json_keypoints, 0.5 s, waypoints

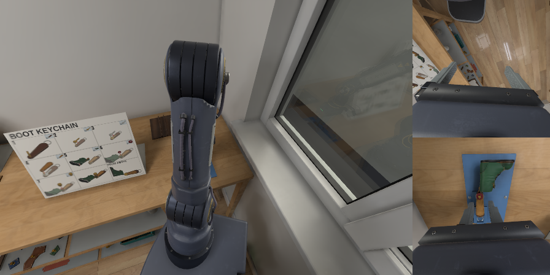R 99 -480 71, 0 0 -100, 83 56 0, 32. L 391 213 452, 0 0 -100, 0 100 0, 110. Base. Head -77 51. Camera -12 -75 700, 14 -62 -77, -98 -22 0
{"right": {"points": [98.9, -480.2, 190.7, 77.4, -494.7, 70.7, 120.1, -465.7, 70.7]}, "left": {"points": [391.4, 212.9, 572.2, 391.3, 277.9, 452.2, 391.2, 147.9, 452.1]}, "base": [0.0, 0.0, 0.000], "head": [-1.351, 0.884]}

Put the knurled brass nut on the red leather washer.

{"right": {"points": [193.2, -563.1, 204.4, 186.8, -587.9, 84.3, 199.6, -537.9, 84.5]}, "left": {"points": [391.6, 212.5, 572.2, 391.4, 277.4, 452.2, 391.4, 147.4, 452.2]}, "head": [-1.349, 0.883]}
